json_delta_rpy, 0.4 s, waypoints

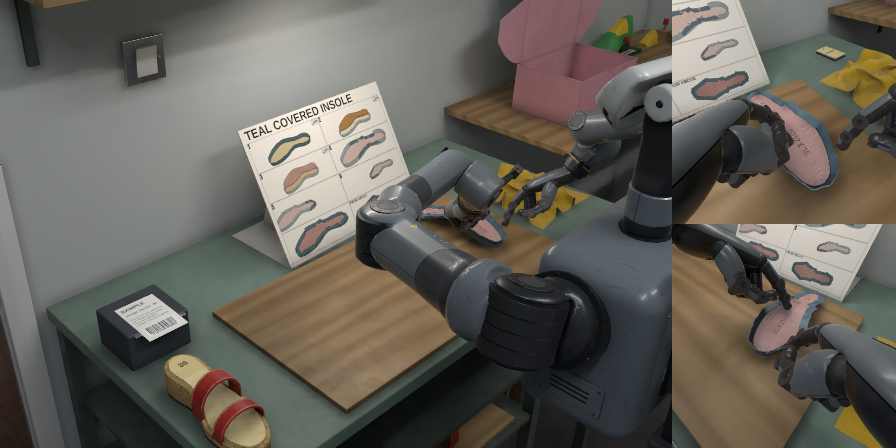R 433 -418 49, -25 41 -88, 94 32 -12, 0, tips 35 77 94, 30 110 121, 6 40 64, -13 38 59. L 500 -306 56, -16 -45 -88, -98 19 8, 0, tips 35 -78 95, 30 -110 121, 6 -40 65, -13 -38 59. Base. Camera -292 918 887, 61 -61 -50, -70 -71 1

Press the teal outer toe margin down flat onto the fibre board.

{"right": {"position": {"x": 10.3, "y": 19.2, "z": -3.9}, "rotation": {"roll": 0.1, "pitch": 0.4, "yaw": 0.2}, "thumb": {"thumb_x": -0.4, "thumb_y": 0.3, "thumb_z": -0.2}, "index": {"index_x": -0.1, "index_y": 0.3, "index_z": -0.1}, "middle": {"middle_x": 0.0, "middle_y": 0.0, "middle_z": -0.1}, "ring": {"ring_x": 0.2, "ring_y": 0.0, "ring_z": -0.1}}, "left": {"position": {"x": 1.0, "y": 0.4, "z": -6.7}, "rotation": {"roll": 0.8, "pitch": 1.4, "yaw": 0.0}, "thumb": {"thumb_x": 0.0, "thumb_y": -0.1, "thumb_z": -0.1}, "index": {"index_x": -0.1, "index_y": 4.6, "index_z": 1.7}, "middle": {"middle_x": 0.0, "middle_y": 0.6, "middle_z": 0.3}, "ring": {"ring_x": 0.2, "ring_y": 0.0, "ring_z": -0.1}}}
